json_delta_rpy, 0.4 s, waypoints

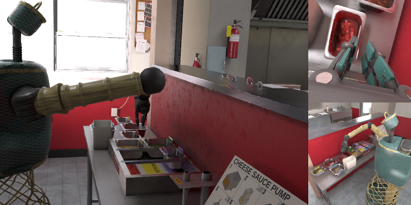R 736 66 160, 12 42 -90, 97 -25 1, 21. Camera -185 -1732 630, 48 86 -17, 87 -48 4

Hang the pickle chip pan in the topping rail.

{"arm": {"position": {"x": 17.2, "y": 148.4, "z": 0.9}, "rotation": {"roll": 1.0, "pitch": 0.1, "yaw": 0.0}}}
